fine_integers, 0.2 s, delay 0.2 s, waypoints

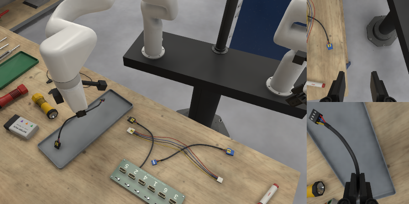R 669 -338 125, -1 0 -100, 66 75 -1, 4. L 449 290 257, -11 -41 -91, -97 26 0, 38. Camera 1029 89 785, -58 -25 -78, -39 92 0
66857,-33831,12481,-11006,-29331,110,429,44928,28991,25664,16851,-21998,3790,3842

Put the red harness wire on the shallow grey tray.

64241,-32764,6481,-11010,-29392,93,0,44935,29058,25618,16856,-21997,3793,3842
